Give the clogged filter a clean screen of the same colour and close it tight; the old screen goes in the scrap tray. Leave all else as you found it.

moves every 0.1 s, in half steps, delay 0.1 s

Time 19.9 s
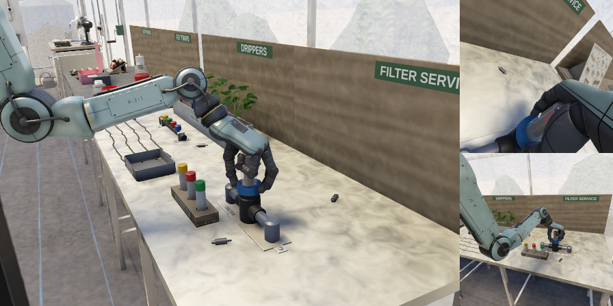C520 R505595462500600499598500480050t520520649i531590650m508590650r486552568e390547452

R500500498502444500500t499524496
R500500498502444500500i499488498
R500500498502442500500
R500500498502440500500
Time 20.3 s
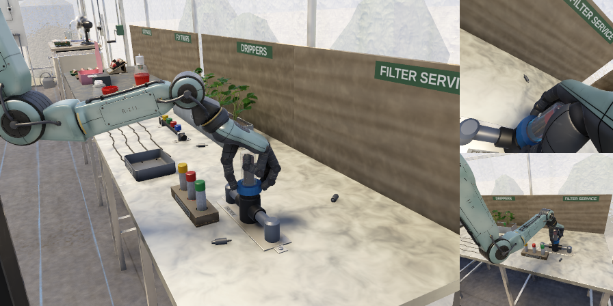C520 R505595463500600500598500518050t520521649i531590650m508590650r486552568e391547449

R500500498500440500500t500522496i499489498
R500500498500440502500
R500500498502436502500t500520496i498490498m500489497
R502500498502432502500
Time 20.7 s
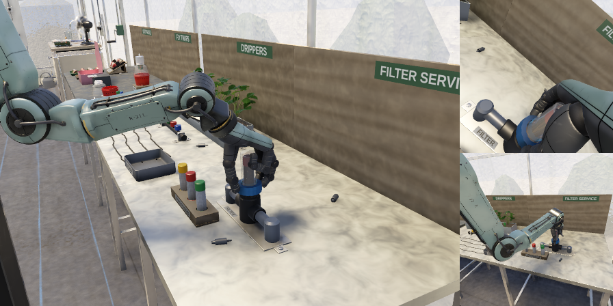C520 R505595463500600500576500565050t519521649i531590650m508590650r486552568e399544446

R502500498500428500500m500490497
R500500498500422500500t500522496i499489498m500489497
R502500498500418502500t500523496i499488498m500488497
R502500498500418502500t501524495
